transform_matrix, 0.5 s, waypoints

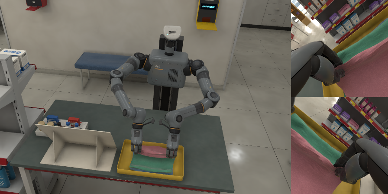R 731 -87 75, 0 0 -100, 100 7 0, 0, tips 14 39 122, 24 50 125, 6 59 122, -13 48 121. L 723 94 73, -1 -1 -100, -100 -5 1, 0, tips 18 -42 121, 24 -57 124, 6 -53 123, -13 -50 121. Base. Camera 1846 94 1200, -83 -12 -55, -17 98 4
right matrix: -0.072 0.997 -0.001 0.731 0.997 0.072 0.002 -0.087 0.002 -0.001 -1.000 0.075; gripper: 0.000; thumb: 0.014 0.039 0.122; index: 0.024 0.050 0.125; middle: 0.006 0.059 0.122; ring: -0.013 0.048 0.121
left matrix: 0.054 -0.998 -0.009 0.723 -0.998 -0.054 -0.009 0.094 0.009 0.009 -1.000 0.073; gripper: 0.000; thumb: 0.018 -0.042 0.121; index: 0.024 -0.057 0.124; middle: 0.006 -0.053 0.123; ring: -0.013 -0.050 0.121
base: 0.000 0.000 0.000

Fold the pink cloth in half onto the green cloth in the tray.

right matrix: -0.072 0.997 0.004 0.766 0.997 0.072 0.002 -0.086 0.002 0.004 -1.000 0.061; thumb: 0.021 0.065 0.110; index: 0.022 0.030 0.115; middle: 0.006 0.058 0.122
left matrix: 0.056 -0.998 -0.006 0.758 -0.998 -0.055 -0.010 0.098 0.010 0.006 -1.000 0.058; thumb: 0.021 -0.066 0.110; index: 0.023 -0.039 0.117; middle: 0.006 -0.047 0.120; ring: -0.013 -0.051 0.121
